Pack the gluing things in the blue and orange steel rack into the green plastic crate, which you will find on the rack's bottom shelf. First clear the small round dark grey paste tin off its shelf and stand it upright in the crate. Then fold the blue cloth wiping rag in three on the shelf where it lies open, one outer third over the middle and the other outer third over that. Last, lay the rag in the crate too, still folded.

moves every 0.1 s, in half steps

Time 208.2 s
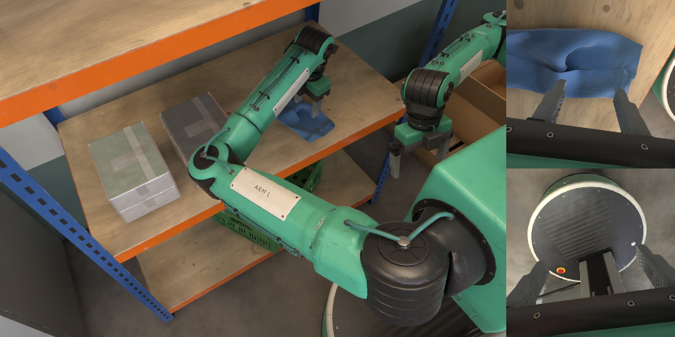C554 R586683377514597478595494531110e644648451 L521686434497600506561506421060e470651357

L452524526495496497500
L451524528493496496500
L457520524495496497500
L467514519496498498500
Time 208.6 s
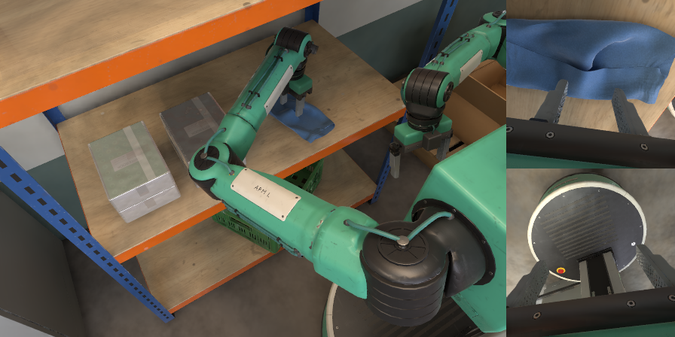C554 R586683377514597478595493531110e644648451 L511692440499600501563501422056e471652358

L484506509
hold
L501498498
hold
hold
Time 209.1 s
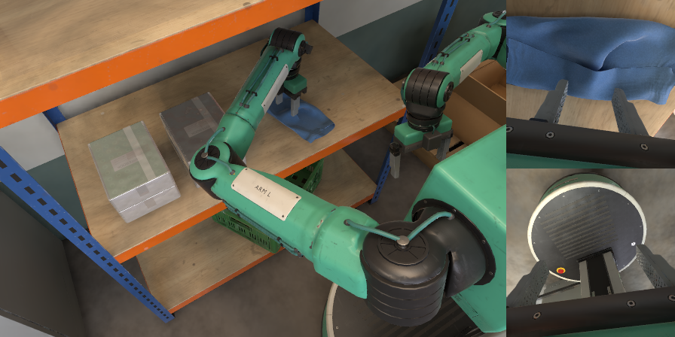C554 R586683377514597478595493531110e644648451 L509693441500600500563500423056e471652358

hold
L498516499
L496534498
L495540497
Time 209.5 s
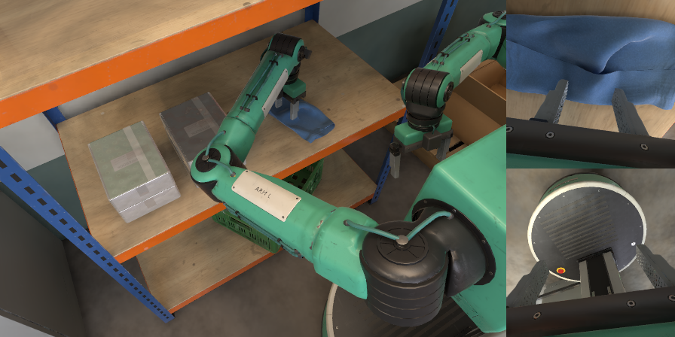C554 R586683377514597478595493531110e644648451 L508696441500600500563500423056e471654357

L496532500
L498518499
hold
L501498498500500500497
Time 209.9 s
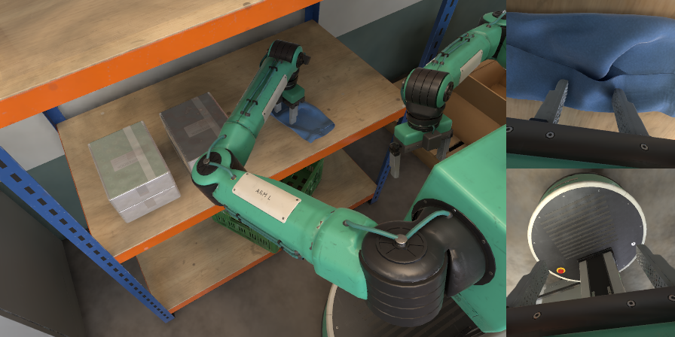C554 R586683377514597478595493531110e644648451 L508701441500600500563500423054e471656356

L501498498500500500490
L500498500500500500490
L500498500500500500490
L501498498500500500496
